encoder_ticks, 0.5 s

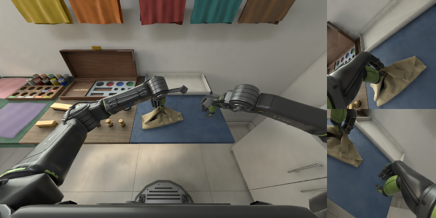R joints 75 64 -77 127 -126 71 -124, 450 -214 904, 0 0 -100, 98 19 0, 24, tips 15 27 124, 21 67 125, 4 66 125, -13 67 122, -28 68 109. L joints 68 16 -70 99 39 -99 74, 505 12 878, -10 0 -99, -99 -9 10, 0, tips 16 -43 122, 22 -56 125, 4 -53 124, -13 -50 122, -28 -52 109. Torso joints 363. Base. Head 0 49. Camera 101 -2 1329, 66 0 -75, 0 -100 0
2904,2775,1171,3492,620,2856,633,24,15,27,124,21,67,125,4,66,125,-13,67,122,-28,68,109,2826,2234,1247,3169,2496,923,2892,0,16,-43,122,22,-56,125,4,-53,124,-13,-50,122,-28,-52,109,363,0,0,2048,2049,2602

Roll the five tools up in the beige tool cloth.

2903,2775,1171,3492,620,2856,633,24,15,28,124,21,67,125,4,67,125,-13,67,122,-27,68,109,2839,2225,1262,3138,2525,917,2868,0,17,-53,118,21,-47,122,5,-51,123,-13,-50,122,-28,-52,109,363,0,0,2048,2049,2602
